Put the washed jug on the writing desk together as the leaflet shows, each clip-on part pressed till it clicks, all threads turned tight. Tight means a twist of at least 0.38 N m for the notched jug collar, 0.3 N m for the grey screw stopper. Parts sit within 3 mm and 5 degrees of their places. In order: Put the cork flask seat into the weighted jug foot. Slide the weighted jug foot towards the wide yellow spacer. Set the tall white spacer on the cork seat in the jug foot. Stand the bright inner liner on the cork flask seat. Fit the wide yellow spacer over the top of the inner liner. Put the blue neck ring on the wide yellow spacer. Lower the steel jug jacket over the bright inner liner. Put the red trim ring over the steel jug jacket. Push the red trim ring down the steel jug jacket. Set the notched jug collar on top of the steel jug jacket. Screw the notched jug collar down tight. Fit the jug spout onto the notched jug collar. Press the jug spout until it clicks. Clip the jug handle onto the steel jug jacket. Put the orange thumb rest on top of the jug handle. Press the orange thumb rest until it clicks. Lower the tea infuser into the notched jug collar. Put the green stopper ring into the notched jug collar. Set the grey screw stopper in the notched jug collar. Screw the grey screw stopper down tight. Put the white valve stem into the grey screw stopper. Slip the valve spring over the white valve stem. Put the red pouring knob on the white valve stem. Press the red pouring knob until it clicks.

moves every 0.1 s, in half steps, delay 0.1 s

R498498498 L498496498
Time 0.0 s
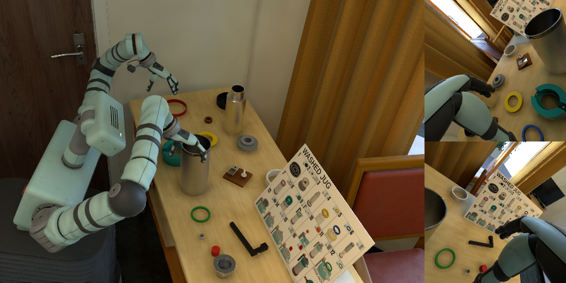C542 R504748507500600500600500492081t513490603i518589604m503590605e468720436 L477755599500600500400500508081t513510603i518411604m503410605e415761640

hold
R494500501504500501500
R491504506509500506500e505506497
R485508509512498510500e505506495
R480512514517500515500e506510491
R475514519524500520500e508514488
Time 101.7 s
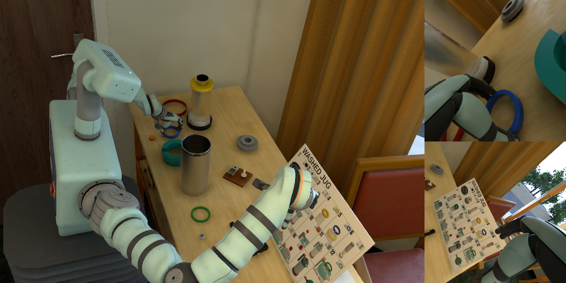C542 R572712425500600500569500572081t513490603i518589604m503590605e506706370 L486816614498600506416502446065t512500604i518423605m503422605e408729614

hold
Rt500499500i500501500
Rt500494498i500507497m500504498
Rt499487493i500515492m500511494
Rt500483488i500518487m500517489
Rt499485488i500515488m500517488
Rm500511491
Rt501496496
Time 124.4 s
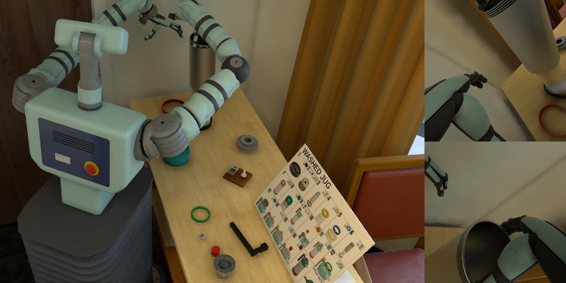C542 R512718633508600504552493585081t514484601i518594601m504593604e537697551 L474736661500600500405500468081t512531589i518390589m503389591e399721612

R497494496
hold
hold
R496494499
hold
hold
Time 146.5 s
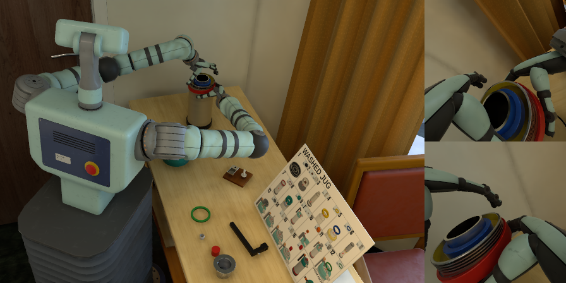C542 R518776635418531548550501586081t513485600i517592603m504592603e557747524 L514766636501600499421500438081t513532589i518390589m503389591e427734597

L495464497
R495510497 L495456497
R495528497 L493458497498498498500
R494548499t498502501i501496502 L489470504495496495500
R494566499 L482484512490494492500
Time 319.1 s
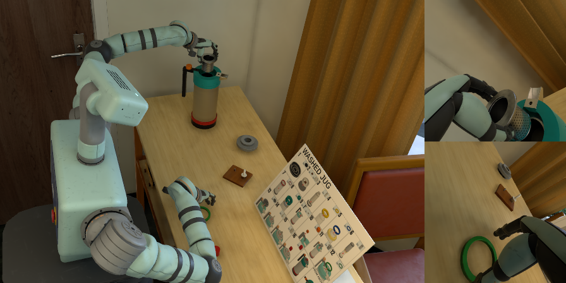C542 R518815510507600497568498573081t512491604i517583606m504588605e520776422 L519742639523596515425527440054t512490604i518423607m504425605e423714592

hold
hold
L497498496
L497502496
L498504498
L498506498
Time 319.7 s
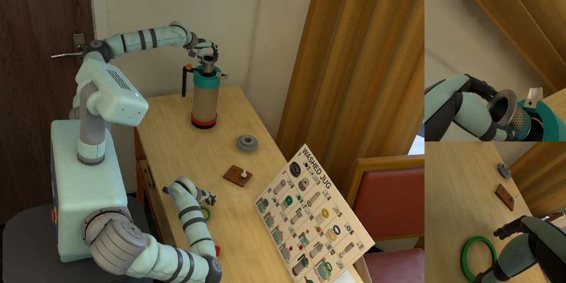C542 R519815510507600497568498573081t512491604i517583606m504588605e520776422 L519743639524596514425527440054t513490605i518423607m504425605e422714592

L497508496
L497508496
L497506496
L497506496
L500506498
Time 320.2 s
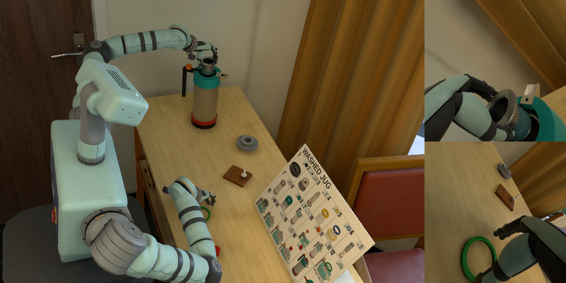C542 R518815510507600497568498573081t512491604i517583606m504588605e520776422 L519746640523596514424527440054t513490605i518423607m504425605e422715592

L500506498502500498500
L497506496
L497506496
L497508496
L497508496
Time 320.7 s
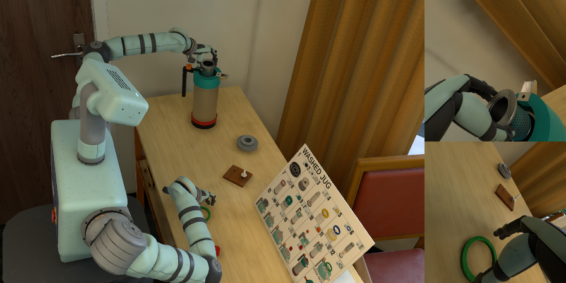C542 R518815510507600497568498573081t512491604i517583606m504588605e520776422 L519749640524596515425528441054t513490605i518423607m504425605e422716592

L499506496
L500506498
L498508498
L497506496
L497502496
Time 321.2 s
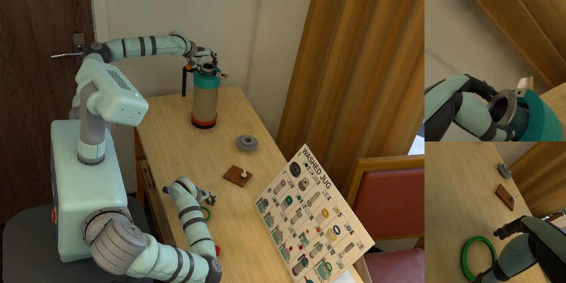C542 R519815510507600497568498573081t512491604i517583606m504588605e520776422 L519752640524596515425528441054t513490605i518423607m504425605e422717592

hold
hold
Lt500491499m500508499
Lt500496500i500501500m500504500
Lt500501500i500499500m500499500
Lt500501500
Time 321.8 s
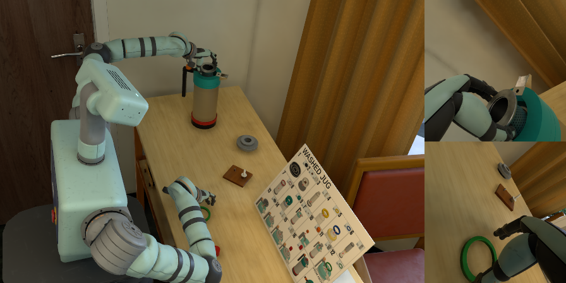C542 R519815510507600497568498573081t512491604i517583606m504588605e520776422 L519753640524596515425528441055t513491605i518422606m504424605e422717592

Lt500502500i500498500m500498500
Lt500502500i500498500m500498500
Lt500504500i500496500m500496500
Lt500514500i500494499m500491500
Lt500520498i500494499m500489500
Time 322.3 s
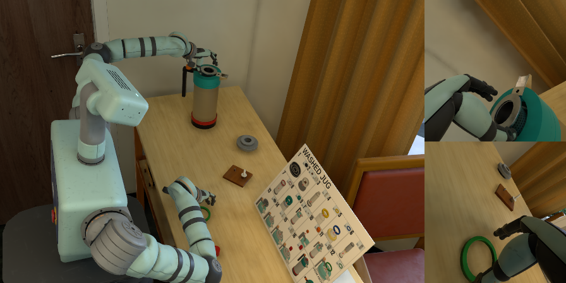C542 R519815510507600497568498573081t512491604i517583606m504588605e520776422 L519753640524596515425528441062t513493605i518418606m504420605e422717592

L497498496t500522496i500495499
Lt501518494i500497499
Lt501514494
hold
Li500499500
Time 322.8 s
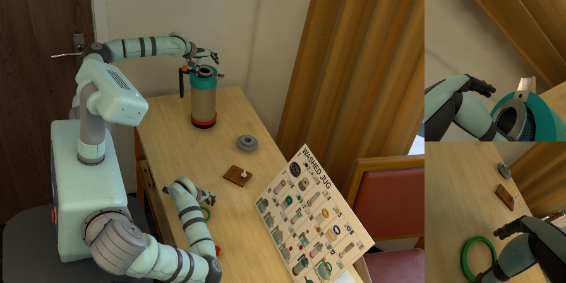C542 R519815510507600497568498573081t512491604i517583606m504588605e520777422 L519753640524596515425528441081t513515601i518411604m503410605e422717592

Lt503505498
Lt503504498
Lt503505498
hold
hold
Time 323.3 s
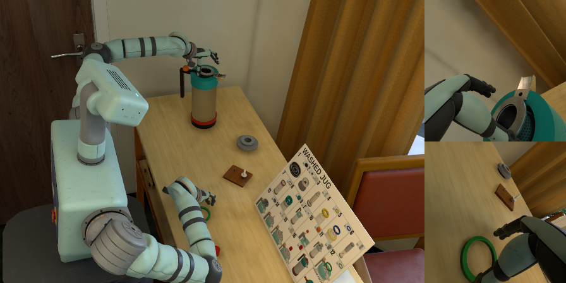C542 R519815510507600497568498573081t512491604i517583606m504588605e520776422 L519753640525596515425529441081t515509604i518412605m503410605e422717592

Lt499508497
hold
Lt498508496
Lt498508496
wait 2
L497486496t499511495
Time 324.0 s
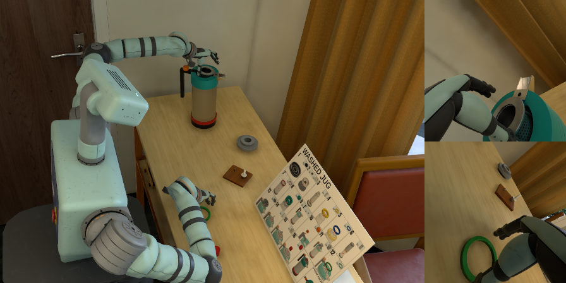C542 R519815510507600497568498573081t512491604i517583606m504588605e520776422 L519753640525596515425529441081t513507604i518412605m503410605e422717592

L497470496t499512495
L496458493t499512495
L497456486t500504499
L499458474498504502500t500495503
L500452461497508505500t501493503
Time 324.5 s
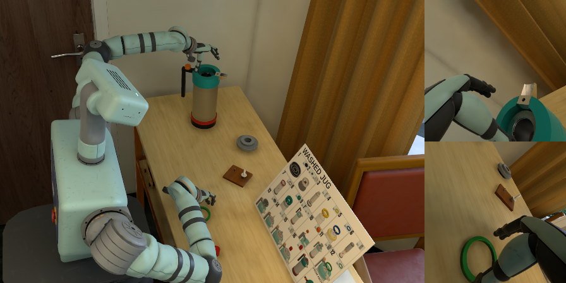C542 R518814510507600497568498573081t512491604i517583606m504588605e520777422 L519746639524596515425529441081t512518600i518412605m503410605e421714592

L502442447495512507500
L503432432494516509500
L501426424496518511500
L499426425496516511500
L499426425494516511500
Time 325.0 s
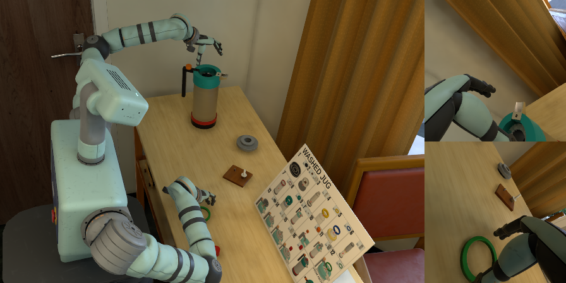C542 R519815510507600497568498573081t512491604i517583606m504588605e520776422 L520731624519598509416521449081t513511603i518412605m503410605e422709591

L501428424494516511500
L501430422496514511500
L499430423496514511500
L497428423496514511500
L496430421496512513500
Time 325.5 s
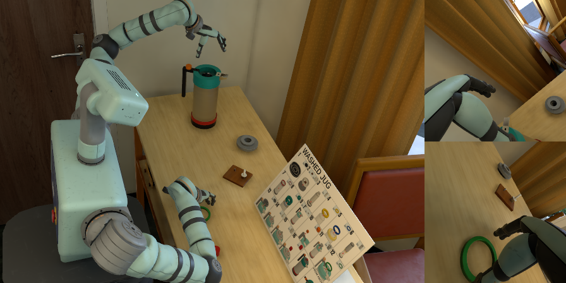C542 R519815510507600497568498573081t512491604i517583606m504588605e520776422 L520712603509600503408510461081t513511603i518412605m503410605e430707591

L498436427498510511500
L497442435498510509500
L496452448497506507500
L497466464
L498480478
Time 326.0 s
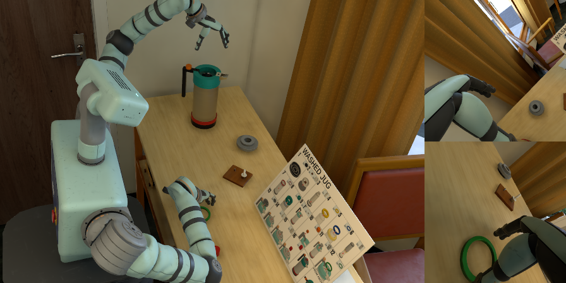C542 R519815510507600497568498573081t512491604i517583606m504588605e520776422 L519696585500600500405500470081t513511603i518412605m503410605e443701589

hold
hold
hold
hold
hold
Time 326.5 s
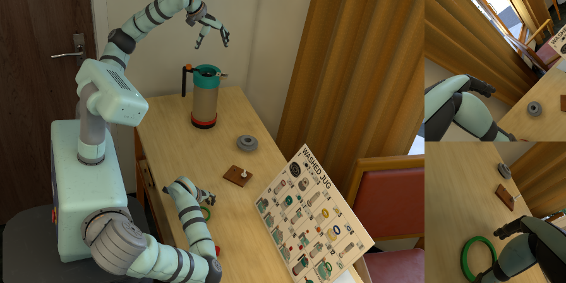C542 R519815510507600497568498573081t512491604i517583606m504588605e520776422 L519694583500600500405500470081t513511603i518412605m503410605e444699588

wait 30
R498498498t500499500
R497506496i500502499
R497516496500502500500t500510502i500497501m500496500
R497518496t500503501i500502499m500498500
R497516496t500509502i500498500m500496500
Rt501521502i500488501m500492500
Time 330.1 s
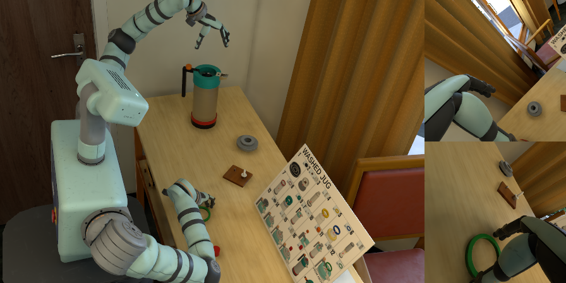C542 R518818510507600496569498573075t513496605i517581607m504585605e519778422 L519694583500600500405500470081t513511603i518412605m503410605e444699588

R500500498t500502500i500504499m500499500
Rt501508501i500502500m500499500
Rt501509501i500501500
Rt501506501i501500500m500499500
Rt501497500i500505499m500502500
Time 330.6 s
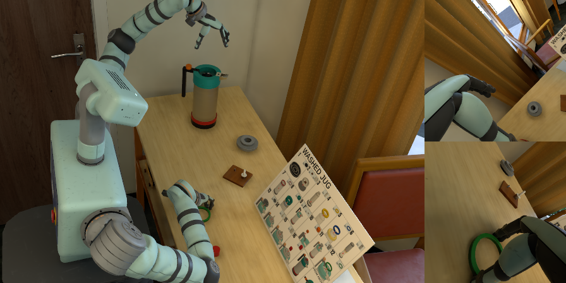C542 R518819510506600496568499573069t512499606i517579607m504582605e519778422 L519694582500600500405500470081t513511603i518412605m503410605e444699588

hold
Rt501500500i500504499m500501500
R500498498t501506500i500498500m500498500
R500498498502498498500t501512501i500494501m500496500
hold
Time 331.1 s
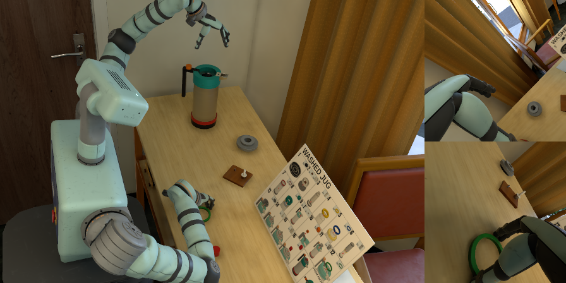C542 R518819510507600496568498573069t512499605i517580607m504581606e519778422 L519694583500600500405500470081t513511603i518412605m503410605e444699588

Rt501511501i500496501m500497500
Rt501510500
Ri500496500
hold
Rm500498500
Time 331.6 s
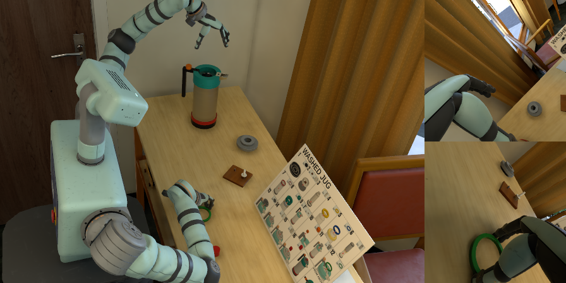C542 R518818510507600496568498574064t512502605i517578607m504580605e519778422 L519694583500600500405500470081t513511603i518412605m503410605e444699588

R500496498t501510500i500496500m500497500
R500490498
R500484498t500510500i500494500m500496500
R499482496i500493500
Rm500495500
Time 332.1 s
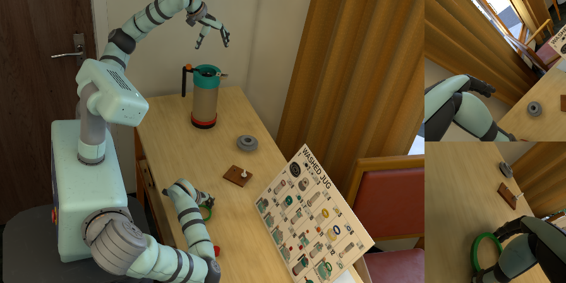C542 R518817510507600497568498573063t513503605i518579606m504579605e519777422 L519694583500600500405500470081t513511603i518412605m503410605e444699588

R498494498t500510500
hold
hold
hold
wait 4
R500506498
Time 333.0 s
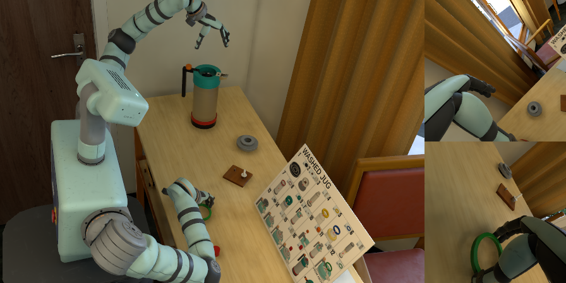C542 R518816510507600497568497573063t513503605i518578606m504579605e519777422 L519694583500600500405500470081t513511603i518412605m503410605e444699588

R500514498
hold
R499500496
hold
R498498498
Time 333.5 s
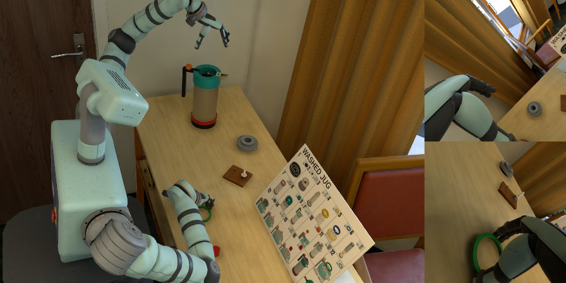C542 R518818510507600497568497573063t513503605i518578606m504579605e519778421 L519694583500600500405500470081t513511603i518412605m503410605e444699588

hold
Rt500508500i499495500m500497499
Rt500502500i500499500m500499500
Rt500499500i500501500m500501500
Rt500499500i500502500m500502500
Rt500498500i500502500m500502500
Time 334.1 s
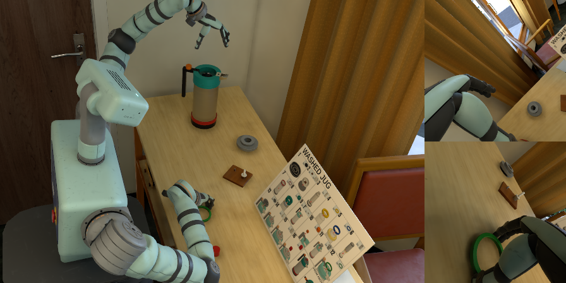C542 R518818510507600497568497573065t512501605i518579606m503579605e519778421 L519694583500600500405500470081t513511603i518412605m503410605e444699588

Rt500498500i500502500m500503500
Rt500493500i500506500m500506501
Rt500493499m500506500
Rt500494499i500504499
hold
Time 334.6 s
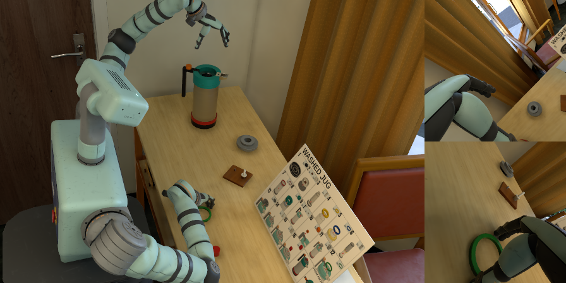C542 R518818510507600497568497573078t512495605i518586605m503586606e519778421 L519694583500600500405500470081t513511603i518412605m503410605e444699588

hold
Ri500501500
hold
hold
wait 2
R500494498
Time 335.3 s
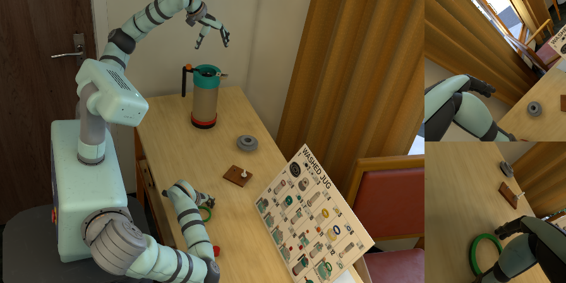C542 R518818510507600497568497573081t512492604i518587605m503587605e519778421 L519694583500600500405500470081t513511603i518412605m503410605e444699588

R500484498
R500476498
R500474498e509492504
R498478498e509492504
R498486498
